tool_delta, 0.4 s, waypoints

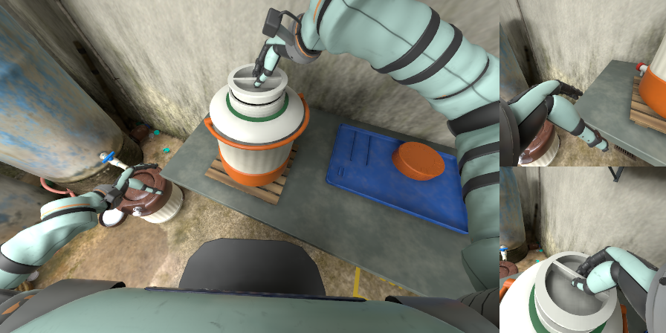R 17 227 353, -46 89 -3, -10 -2 100, 2, tips 14 31 104, 18 46 104, 4 45 105. L -288 461 224, 63 71 30, 43 0 -90, 81, tips 13 11 103, 18 -88 104, 3 -90 105. Base. Camera 1340, 0 87 50, 100 0 0

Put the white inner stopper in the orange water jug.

R498500504500500500498t503529484i498481490m500490495 L500500500500500500500t500499499i500498500m500500500
